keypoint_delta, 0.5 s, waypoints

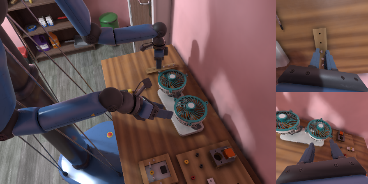R 50 584 389, 77 62 18, 48 -37 -80, 51. L 60 725 801, 0 100 0, 6 0 100, 19. Base. Camera 768, -6 76 64, 100 8 0

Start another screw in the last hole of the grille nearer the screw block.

R501500500499499500499499500 L501510499 B500500500
